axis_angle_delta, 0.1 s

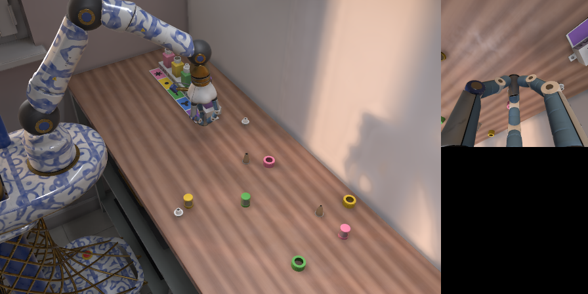R 528 -132 156, 4 -2 -100, 95 31 3, 13, tips 0 -15 146, 12 7 146, -13 7 146. Base. Camera -38 -1131 1110, 39 62 -69, 85 -53 1

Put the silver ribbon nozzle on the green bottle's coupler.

position: 1.8 5.1 1.2; rotation: 0.14 0.08 0.99 3.5; gripper: 0.0; thumb: 0.0 1.2 -0.6; index: -1.5 -0.9 -1.0; middle: 1.5 -0.9 -0.9
base: 0.0 0.0 0.0
